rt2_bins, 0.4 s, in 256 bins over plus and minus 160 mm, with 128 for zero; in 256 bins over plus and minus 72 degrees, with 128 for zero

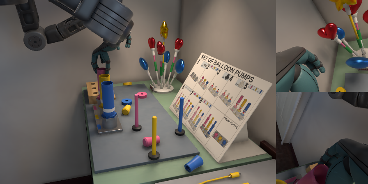R 329 118 961, 1 -1 -100, -62 78 -1, 38, tips 15 19 124, 24 72 126, 7 71 125, -10 41 57. L 477 350 1014, 0 -1 -100, -81 -58 1, 56, tips 15 -11 125, 23 -82 126, 6 -83 125, -10 -40 66. Base. Camera 209 -912 1285, 25 89 -38, 96 -27 -1

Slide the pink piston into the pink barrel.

0 129 129 128 129 129 55 193 128 128 128 128 128 128 128 128 128 128 128 128 128 128 128 128 128 128 104 128 128 128 128 128 128 128 128 128 128 128 128 128 128 128
